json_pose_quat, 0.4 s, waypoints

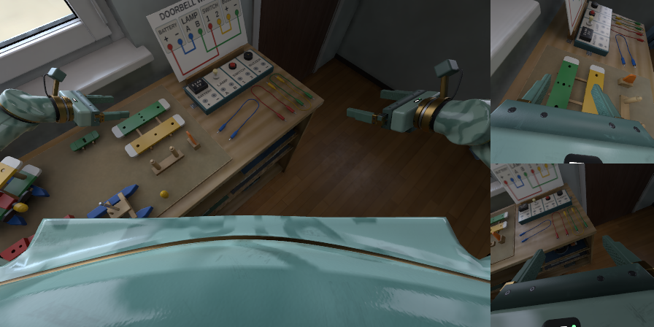R 453 -322 1021, 71 41 -57, 50 -87 0, 110. L 520 400 931, 58 -53 -62, -67 -74 0, 78. Base. Camera 104 0 1420, 41 0 -91, 0 -100 0
{"right": {"position": [0.453, -0.322, 1.021], "rotation": [0.122, -0.856, -0.229, -0.448], "gripper": 0.110}, "left": {"position": [0.520, 0.400, 0.931], "rotation": [0.159, 0.840, -0.325, 0.405], "gripper": 0.078}, "base": [0.000, 0.000, 0.000]}

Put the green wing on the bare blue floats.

{"right": {"position": [0.454, -0.322, 1.020]}, "left": {"position": [0.531, 0.416, 0.874], "rotation": [0.173, 0.826, -0.376, 0.384]}}
